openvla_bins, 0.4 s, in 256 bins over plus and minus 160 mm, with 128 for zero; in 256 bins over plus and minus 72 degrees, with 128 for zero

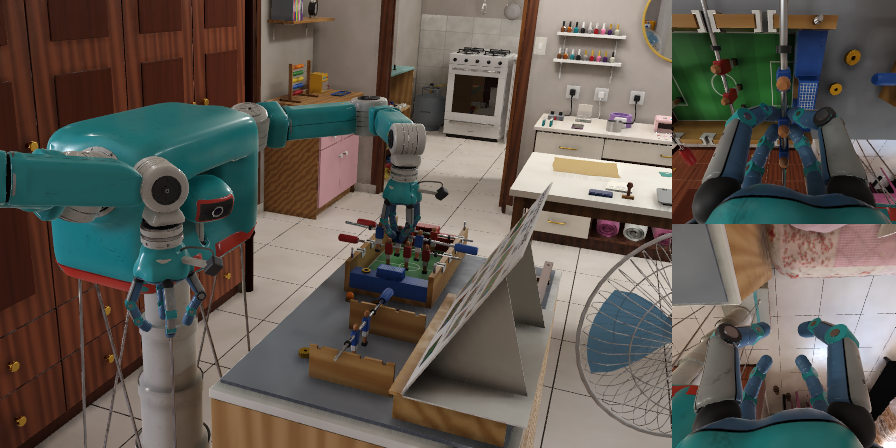R -254 145 1040, -3 94 33, -93 9 -35, 44, tips 0 -29 123, 29 0 123, 0 29 123, -29 0 123. L 141 20 1546, -5 94 34, 40 33 -86, 15, tips 0 15 123, 15 0 123, 0 -14 123, -14 0 123. Base. Camera 675, 4 -94 -33

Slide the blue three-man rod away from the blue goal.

128 128 128 128 128 128 90 128 128 128 128 128 128 128 128 128 128 128 128 149 92 169 128 131 129 1 128 127 127 126 129 126 128 130 127 130 129 127 128 128 128
